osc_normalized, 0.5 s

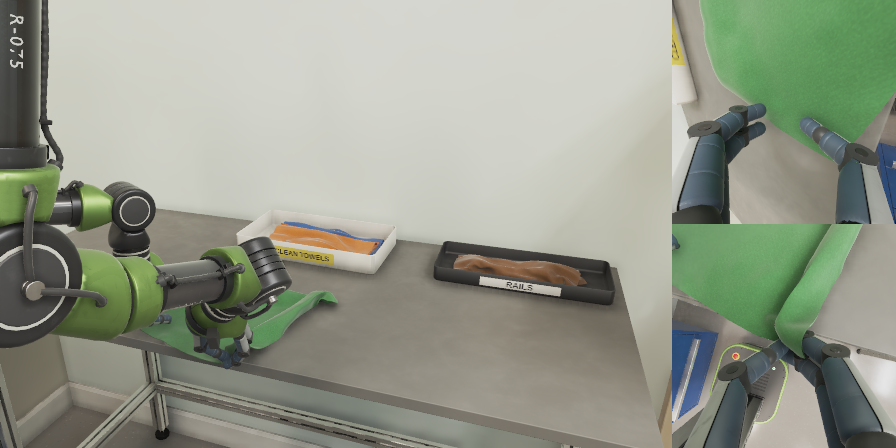R 362 -166 29, 41 17 -90, 37 -93 0, 0, tips 0 -3 145, 12 5 147, -12 1 147. L 468 15 30, 57 -6 -82, -82 7 -57, 37, tips 0 26 145, 12 -28 147, -12 -28 146. Base. Camera -300 -603 566, 87 32 -37, 35 -94 0

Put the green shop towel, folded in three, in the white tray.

[0.000, 0.000, 0.000, 0.000, 0.000, 0.000, 1.00, 0.000, 0.000, 0.000, 0.000, 0.000, 0.000, 0.000, 0.000, 0.000, -0.076, 0.059, -0.005, 0.000, 0.000, 0.000, 0.31, 0.000, 0.020, 0.006, 0.000, 0.000, 0.000, 0.000, 0.000, 0.000, 0.000, 0.000, 0.000]
